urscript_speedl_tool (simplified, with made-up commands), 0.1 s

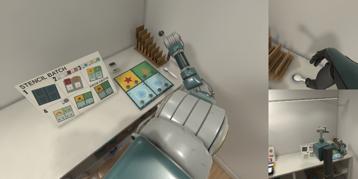R 267 535 618, -6 99 10, 84 -1 54, 42, tips 15 18 124, 24 75 126, 6 75 125, -10 41 66, -21 39 59. Base. Head -49 57. Camera 672, 0 84 54, 100 0 0

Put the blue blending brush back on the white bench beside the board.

halt
